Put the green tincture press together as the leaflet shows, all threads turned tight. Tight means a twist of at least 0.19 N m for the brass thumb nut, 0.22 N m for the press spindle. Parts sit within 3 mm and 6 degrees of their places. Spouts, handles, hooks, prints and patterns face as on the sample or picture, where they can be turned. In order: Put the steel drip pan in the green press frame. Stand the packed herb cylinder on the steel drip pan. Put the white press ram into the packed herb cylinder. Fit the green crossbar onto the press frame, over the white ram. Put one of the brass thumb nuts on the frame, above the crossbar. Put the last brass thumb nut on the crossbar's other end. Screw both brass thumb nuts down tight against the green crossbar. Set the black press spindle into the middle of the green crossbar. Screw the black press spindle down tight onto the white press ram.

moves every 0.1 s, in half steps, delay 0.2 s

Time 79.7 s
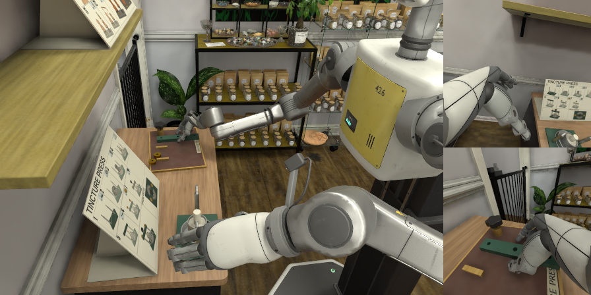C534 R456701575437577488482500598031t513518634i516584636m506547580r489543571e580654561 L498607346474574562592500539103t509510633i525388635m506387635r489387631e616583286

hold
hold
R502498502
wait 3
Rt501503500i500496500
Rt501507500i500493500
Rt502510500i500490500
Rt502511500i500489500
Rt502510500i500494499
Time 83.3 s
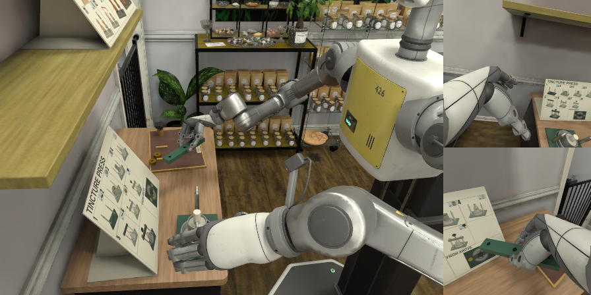C534 R472666499464578448418499557015t515528634i516570635m507549567r489547560e576644570 L498607346474574562592500539103t509510633i525388635m506387635r489387631e616583286

R521466401498470500500t503535486
R521470401500472498500t503535486
R520472399500474498500t503535487
R520474399498476500500t503535487e441510456
R521476401498478500500t503535487e442508454
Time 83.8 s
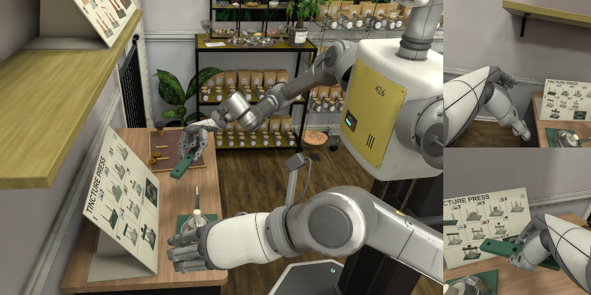C534 R477660474477578441407500536015t515528634i516570635m507549567r489547560e565645565 L498607346474574562592500539103t509510633i525388635m506387635r489387631e616583286

R521478401498476500500t503535486e441506450
R519484401498470500500t502535486e444502451
R518492408500466500500t502535487e448494459
R516500418500468500500t502535487e457492463
R514508435498474500500t502535486e470498468
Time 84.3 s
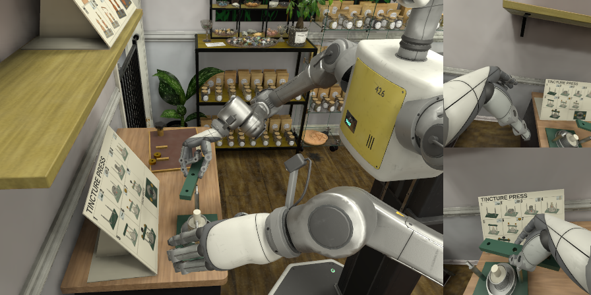C534 R484655443494578437400500508015t515528634i516570635m507549567r489547560e546647550 L498607346474574562592500539103t509510633i525388635m506387635r489387631e616583286

R510518453498482500500t502535486
R506522474500490500500t502535486
R504518489t502535487
R502508500498498500500t502535487
Rt502535487
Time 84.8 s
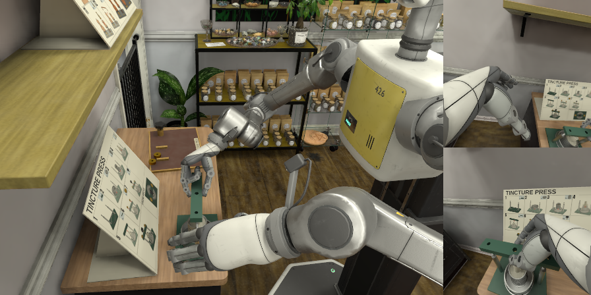C534 R486660431504578437400500493015t515529634i516570635m507549567r489547560e543648543 L498608346474574562592500539103t509510633i525388635m506387635r489387631e616583286

Rt502535486
Rt502535486
Rt502535486
Rt502535487
R502502502t502535487
R500506502500498500500t502535486
R500508502t502535486
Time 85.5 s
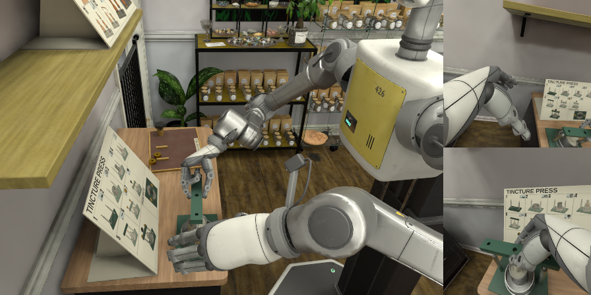C534 R486660431504577437400499493015t515529634i516570635m507549567r489547560e543648544 L498608346474574562592500539103t509510633i525388635m506387635r489387631e616583286

R502508502t502535486
R502508502t502535486
R502508502t502535486
R503508503t502535487
R501508504t501535487
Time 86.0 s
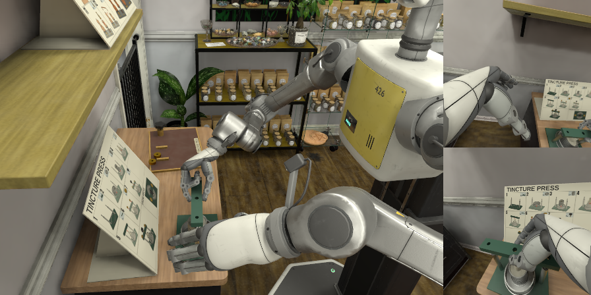C534 R486663431505578437400500492015t515529634i516570635m507549567r489547560e544650543 L498608346474574562592500538103t509510633i525388635m506387635r489387631e616583286

R500508502t501535486
R502508502t501535486
R502508502t501535486
R502508502t501535486
R503508503t501535486
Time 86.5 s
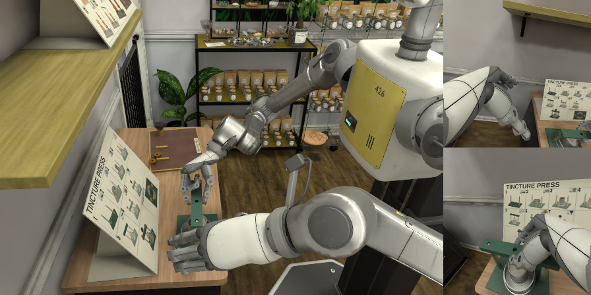C534 R486667431505578437400500492015t515529634i516570635m507549567r489547560e546651543 L498608346474574562592500538103t509510633i525388635m506387635r489387631e616583286

R501508504t501535486
R500508502t501535486
R502508502t501535486
R503508503t501535486
R503506503t501535486
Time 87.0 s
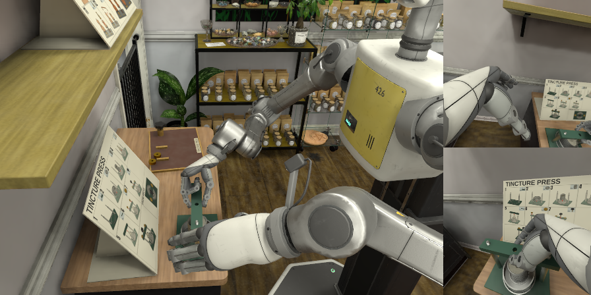C534 R486670431505578437400500492015t515529634i516570635m507549567r489547560e547652543 L498608346474574562592500539103t509510633i525388635m506387635r489387631e616583286

R502502502t501535486
Rt501535486
Rt501535486
R501498504t501535486i506467486
Rt500527491i504475491
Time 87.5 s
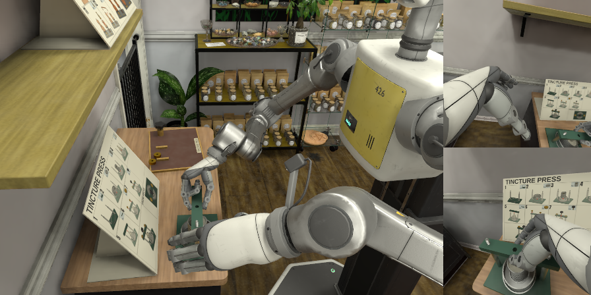C534 R486671431505578437400500492015t515529634i517570635m507549567r489547560e548653543 L498608346474574562592500539103t509510633i525388635m506387635r489387631e616583286

Rt500509498i501491498
R502498502t500499500i499500500
Ri500501500
Rt500499500
hold
Rt500498500i501502500
Rt499495500i500507500m500499503r500499503
Rt498491499i500511499m500498507r500499506
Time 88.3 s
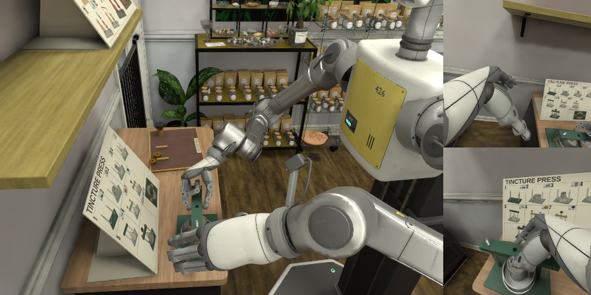C534 R486671431505578437400500492019t514526634i516572636m507549567r489547560e548653543 L498608346474574562592500539103t509510633i525388635m506387635r489387631e616583286

Rt499494500i500508500m500498508
Rm500499508r500499506
Rm500500506r500498505
R500496502r500498504
R501482504t500501500r500499503e487486505
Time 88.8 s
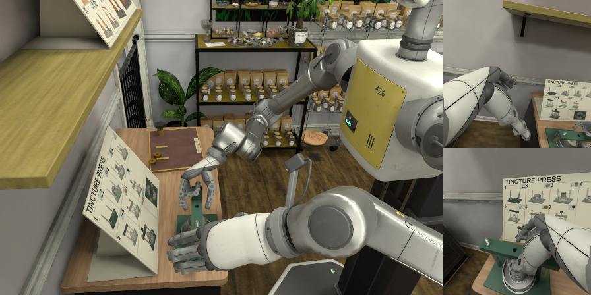C534 R486671431505578437400500492030t513518634i516583636m507547577r489545568e548653543 L498608346474574562592500538103t509510633i525388635m506387635r489387631e616583286

R499466506m500500501
R494456518504500499500
R485452534508502498500
R475452555512504499500
R467460573516506500500
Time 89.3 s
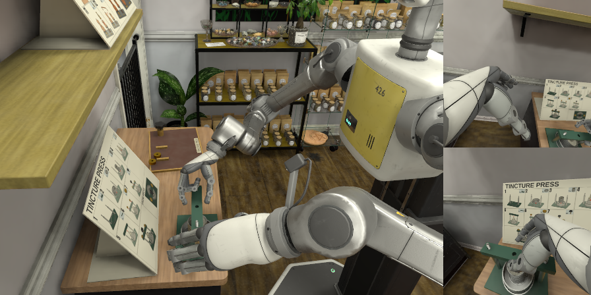C534 R485664434505579439400500492030t513519634i516583636m507547580r489544571e543646546 L498608346474574562592500538103t509510633i525388635m506387635r489387631e616583286

R461476583516506500500
R458490587518506498500e489440550
R457504590518506498500e494444546
R457514590520506500500e501456539
R457520590520506500500e503462532
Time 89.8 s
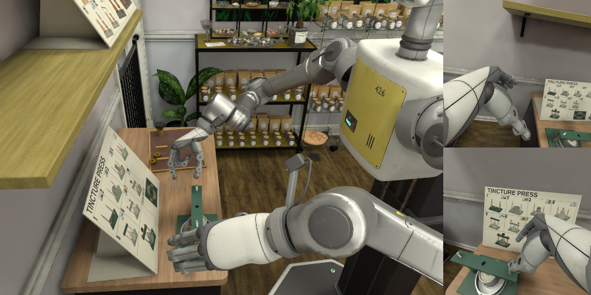C534 R474657455502587451400502498030t513519634i516583636m507547580r489544571e540631559 L498607346474574562592500538103t509510633i525388635m506387635r489387631e616583286

R456522588518506500500e507466529
R458522587516506500500e508470527
R459522589516506500500e507472523
R458524587516506500500e504476518
R458524585516506500500
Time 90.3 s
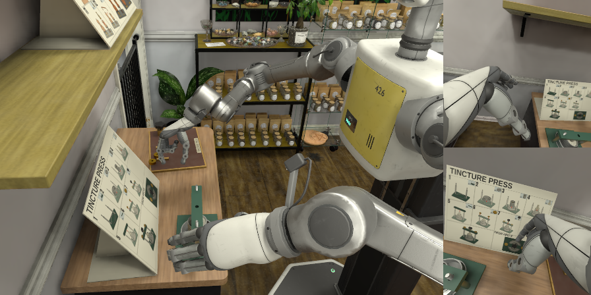C534 R462664480501594466400502504030t513519634i516583636m507547580r489544571e542622568 L498607346474574562592500539103t509510633i525388635m506387635r489387631e616583286

R460526585516506500500
R460528585516506500500
R460530585518508500500
R460532585518508500500
R459534583516506500500e488494494
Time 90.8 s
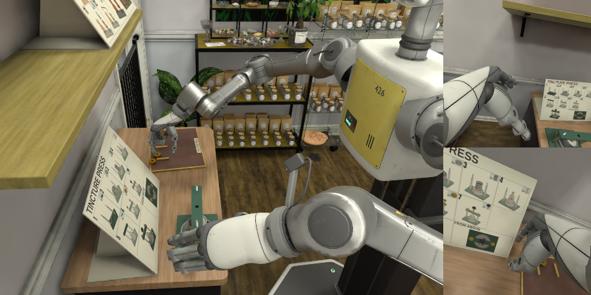C534 R451671502500598480400502509030t513519634i516583636m507547580r489544571e543618571 L498607346474574562592500539103t509510633i525388635m506387635r489387631e616583286

R462534578516506500500
R468532567515504501500
R477532550513504501500
R485530532511504502500
R494524518506502501500
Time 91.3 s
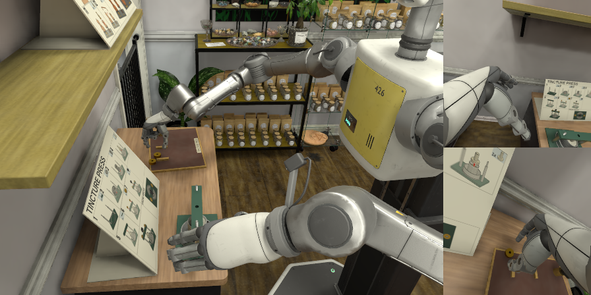C534 R439682526500600496401501515030t513519634i516583636m507547580r489544571e540618569 L498607346474574562592500539103t509510633i525388635m506387635r489387631e616583286

R497514507
hold
hold
hold
hold
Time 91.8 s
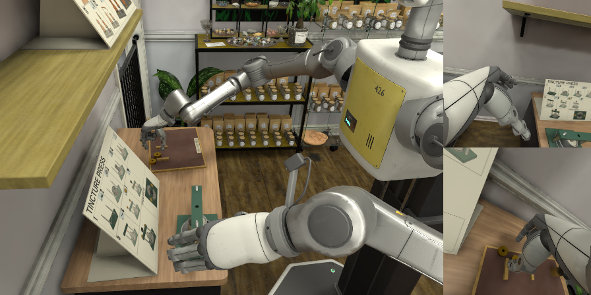C534 R437686529500600500401500516030t513519634i516583636m507547580r489544571e540620567 L498607346474574562592500538103t509510633i525388635m506387635r489387631e616583286

Rt499497501i500504501m500500505
Rt498488502i503514502m499505524
Rt496478501i505520501m498530547
Rt496476498i506523498m500557548
Rt497483497i507517497m501555530
Rm502539509
